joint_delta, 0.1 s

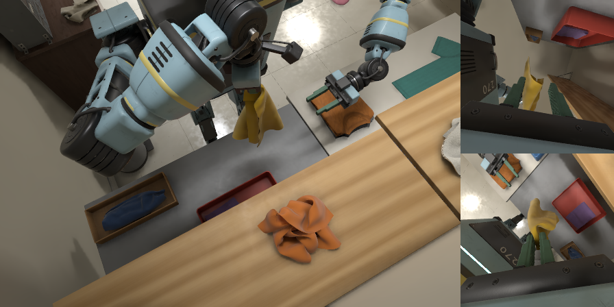R joints 122 24 -66 110 122 -101 37, 297 -43 529, -4 18 -98, 86 -49 -13, 11. L joints 72 80 -96 121 -11 44 -118, 293 191 249, -1 -98 -18, 100 -1 -1, 45. Torso joints 500. Base. Camera 610 -234 1045, -35 13 -93, 47 88 -6

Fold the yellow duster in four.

R503499503495501498498497 L492497503499516504484500 B500500500
